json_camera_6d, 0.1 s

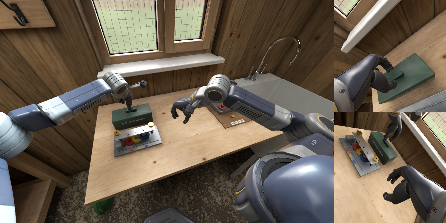R 62 34 553, 0 73 69, -73 -47 49, 36, tips 15 21 125, 24 73 125, 6 73 126, -10 40 66, -22 39 59. L -205 -29 641, 1 72 69, 31 65 -69, 34, tips 15 -23 124, 23 -71 125, 7 -71 125, -9 -40 66, -21 -39 59. Base. Head -18 43. Camera 544, 0 -72 -69
{"right": {"position": [0.062, 0.034, 0.553], "rotation": [-0.681, 0.502, -0.534, -0.733, -0.468, 0.494], "gripper": 0.036, "thumb": [0.015, 0.021, 0.125], "index": [0.024, 0.073, 0.125], "middle": [0.006, 0.073, 0.126], "ring": [-0.010, 0.040, 0.066], "little": [-0.022, 0.039, 0.059]}, "left": {"position": [-0.205, -0.029, 0.641], "rotation": [0.949, -0.220, 0.224, 0.314, 0.654, -0.688], "gripper": 0.034, "thumb": [0.015, -0.023, 0.124], "index": [0.023, -0.071, 0.125], "middle": [0.007, -0.071, 0.125], "ring": [-0.009, -0.040, 0.066], "little": [-0.021, -0.039, 0.059]}, "base": [0.000, 0.000, 0.000], "head": [-0.318, 0.759]}

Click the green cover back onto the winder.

{"right": {"position": [0.062, 0.034, 0.553], "rotation": [-0.681, 0.502, -0.533, -0.733, -0.468, 0.495], "gripper": 0.036, "thumb": [0.015, 0.022, 0.125], "index": [0.024, 0.072, 0.125], "middle": [0.006, 0.073, 0.126], "ring": [-0.010, 0.040, 0.066], "little": [-0.021, 0.039, 0.059]}, "left": {"position": [-0.205, -0.017, 0.653], "rotation": [0.945, -0.229, 0.234, 0.328, 0.650, -0.685], "gripper": 0.034, "thumb": [0.015, -0.022, 0.125], "index": [0.023, -0.071, 0.125], "middle": [0.006, -0.071, 0.126], "ring": [-0.009, -0.040, 0.066], "little": [-0.021, -0.039, 0.060]}, "base": [0.000, 0.000, 0.000], "head": [-0.318, 0.759]}
